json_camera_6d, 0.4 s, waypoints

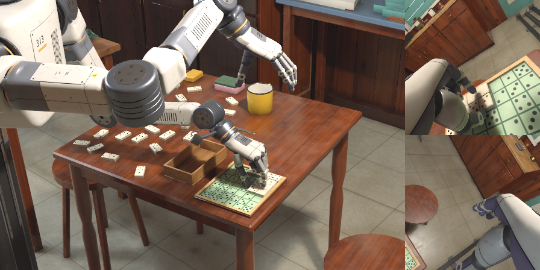R 142 -119 1430, 5 87 49, 99 2 -14, 96, tips 15 -12 123, 21 106 124, 4 106 125, -13 107 122, -28 104 102. L 144 127 1691, 27 90 34, -79 1 61, 18, tips 15 -24 124, 15 -69 125, 7 -44 69, -10 -40 61, -21 -40 56. Base. Camera 983, -5 -87 -49
{"right": {"position": [0.142, -0.119, 1.430], "rotation": [0.134, -0.495, 0.859, 0.990, 0.024, -0.140], "gripper": 0.096, "thumb": [0.015, -0.012, 0.123], "index": [0.021, 0.106, 0.124], "middle": [0.004, 0.106, 0.125], "ring": [-0.013, 0.107, 0.122], "little": [-0.028, 0.104, 0.102]}, "left": {"position": [0.144, 0.127, 1.691], "rotation": [-0.546, 0.432, -0.718, -0.792, 0.012, 0.610], "gripper": 0.018, "thumb": [0.015, -0.024, 0.124], "index": [0.015, -0.069, 0.125], "middle": [0.007, -0.044, 0.069], "ring": [-0.010, -0.040, 0.061], "little": [-0.021, -0.040, 0.056]}, "base": [0.000, 0.000, 0.000]}

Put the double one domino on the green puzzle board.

{"right": {"position": [0.142, -0.119, 1.430], "rotation": [0.134, -0.495, 0.858, 0.990, 0.024, -0.140], "gripper": 0.096, "thumb": [0.015, -0.012, 0.123], "index": [0.021, 0.106, 0.124], "middle": [0.004, 0.106, 0.125], "ring": [-0.013, 0.107, 0.122], "little": [-0.028, 0.104, 0.102]}, "left": {"position": [0.141, 0.117, 1.688], "rotation": [-0.546, 0.432, -0.717, -0.792, 0.013, 0.611], "gripper": 0.020, "thumb": [0.015, -0.022, 0.124], "index": [0.015, -0.071, 0.125], "middle": [0.007, -0.043, 0.074], "ring": [-0.010, -0.040, 0.063], "little": [-0.021, -0.039, 0.060]}, "base": [0.000, 0.000, 0.000]}
